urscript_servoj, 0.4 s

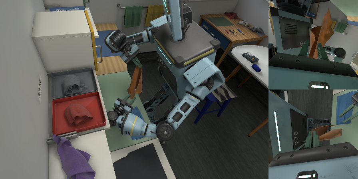R joints 91 13 -46 108 118 -106 -172, 307 -3 379, -57 36 -74, 82 20 -54, 2. L joints 66 24 -56 75 135 -105 -93, 366 70 178, -81 -59 -4, 59 -81 0, 30. Torso joints 444. Base. Camera 657 667 1012, -30 -59 -75, -93 35 10
servoj([1.5883, 0.2238, -0.7983, 1.8890, 2.0590, -1.8587, -2.9982]) # right
rq_move(251) # right
servoj([1.1572, 0.4264, -0.9828, 1.3136, 2.3612, -1.8326, -1.6165]) # left
rq_move(185) # left
set_torso([0.444])
set_base([0.000, 0.000, 0.0000])

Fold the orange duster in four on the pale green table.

servoj([1.5879, 0.2238, -0.7979, 1.8889, 2.0595, -1.8589, -2.9996]) # right
rq_move(255) # right
servoj([1.1554, 0.3776, -1.0080, 1.3430, 2.3358, -1.8341, -1.5997]) # left
rq_move(194) # left
set_base([0.000, 0.000, -0.0001])
